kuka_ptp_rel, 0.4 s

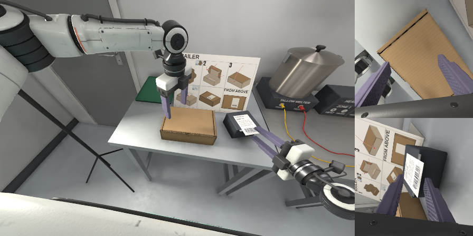R joints 66 87 -111 131 -46 -34 28, 470 -278 953, 89 30 -34, -32 -10 -94, 40. L joints 106 20 -103 85 103 -83 -57, 504 71 1023, 5 -1 -100, 86 -50 5, 92. Torso joints 405. Base. Head 9 49. Camera 147 12 1371, 65 10 -75, 15 -99 0

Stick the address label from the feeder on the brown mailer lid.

R: PTP_REL {A1 0.00, A2 -2.95, A3 0.60, A4 -2.29, A5 1.46, A6 -0.47, A7 -0.32}
